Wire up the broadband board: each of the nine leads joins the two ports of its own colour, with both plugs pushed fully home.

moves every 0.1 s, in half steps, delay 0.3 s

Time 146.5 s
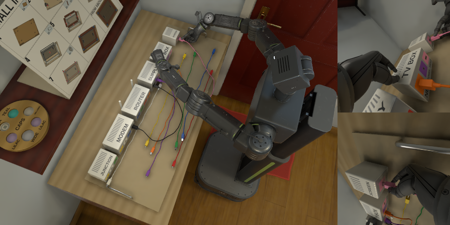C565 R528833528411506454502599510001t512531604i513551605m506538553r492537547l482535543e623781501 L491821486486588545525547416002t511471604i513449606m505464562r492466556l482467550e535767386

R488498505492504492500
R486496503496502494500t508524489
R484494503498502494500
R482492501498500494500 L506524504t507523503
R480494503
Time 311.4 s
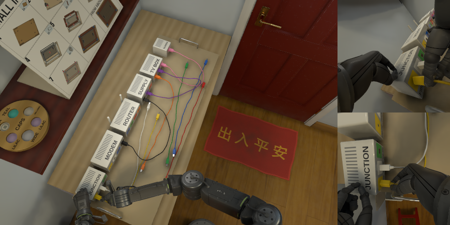C565 R425831294415548480538584540000t510540602i513552607m506538553r492536547l482535543e526784301 L409825300485587546526549417000t514460598i513449605m506463562r492466555l482467550e440769196

R500504506 L498532506
R502504506 Lt501542507
hold
Lt500542507
hold
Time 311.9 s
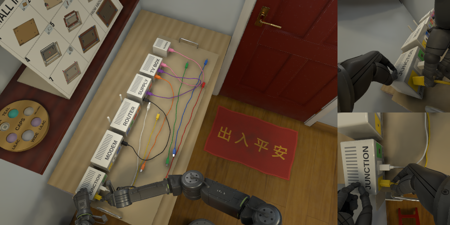C565 R425831294414548480537584540000t511540602i513552607m506538553r492536547l482535543e527785302 L409825301486587546526549417000t514460598i513449605m506463562r492466555l482467550e440769196

hold
R498502504t503511496i504479492m500500501 L502520506t499543506
R500500502t502500499i502489495m500500503r500499502l501499502 L502508506
Rt502488501i500501498m500497506r500498505l501498506 L504494502t499543506
R504496502t502483501i500506499m500499508l500499504 L506480498
R517480509t502483502i499507500l500499502e517508515 L512464491t499537504
R531464514500498502500t501489501i500506500r500500502l500500501e528514526 L517452487t499532503
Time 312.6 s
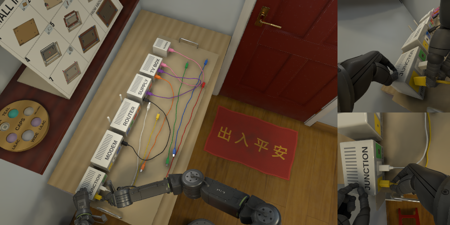C565 R426831294414548480537584540000t511537603i513551606m506538554r492535548l482534544e527785303 L409824301486588546526548416000t514464600i513449605m506463562r492466555l482467550e439767196

R533462516506490504500t500497500i500502500m499500502r500500502 L527444484t499522501
R527466512510478507500l500500501 L537438488t499504500
R519474509517468511500t500501500i500499500r500500502l500500501 L544436495t499479500
R512480507519462515500l500500501 L546440505t499474499
R510482505521460517500r500500502l500500501 L545446517t500479499e501452514
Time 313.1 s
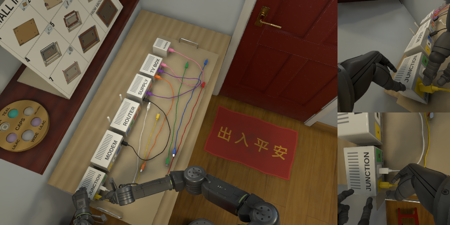C565 R429826296415547478535583542014t513520604i513558605m505537562r492534553l482533548e533787308 L411815300486588545527547416031t513500605i513449605m506463562r492466555l482467550e438758192

R510482503523458517500 L543456523t500489499
R510482503523458517500l501500501 L542468528500502500500
R512482507523458517500 L540480526
R515482511523458517500 L535488522
R519482513523458517500 L531494520
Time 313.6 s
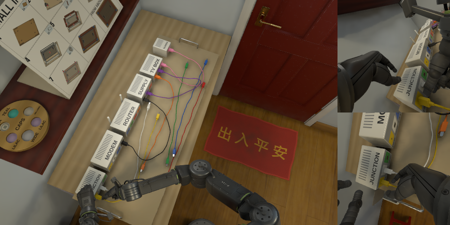C565 R431822297418543462513578561013t513521604i513557605m505536562r492534555l482533549e538787314 L420804302486588545526547416005t513474605i513449605m506463562r492466555l482467550e438749193

R523484519523458517500e534488536 L521496513
R527486522523458517500e538486538
R534488526523456517500 L506498502
R538490530523456515500
R542492534523458515500
